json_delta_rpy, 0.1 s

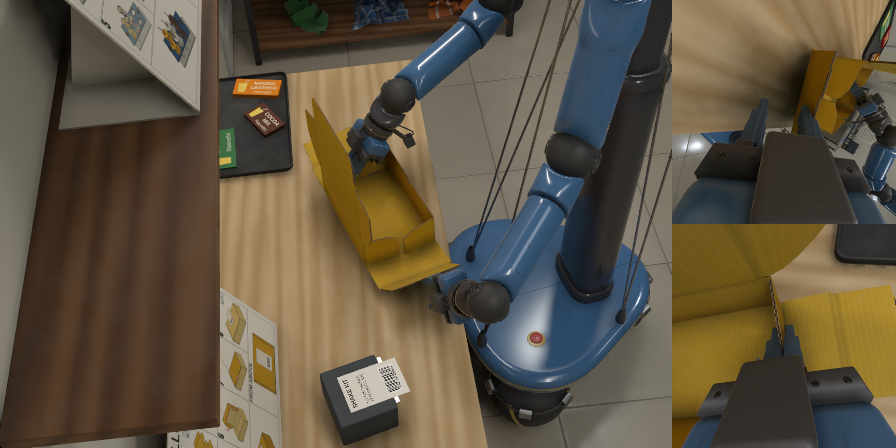R 504 -63 25, 59 9 -80, 10 -99 -4, 7. L 436 315 51, 21 -68 -70, 7 -71 70, 44. Base. Camera 790 1289 1580, -11 -61 -78, -96 28 -8

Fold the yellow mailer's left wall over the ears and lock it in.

{"right": {"grip": 0.01}, "left": {"position": {"x": 1.0, "y": -13.8, "z": 9.1}}}
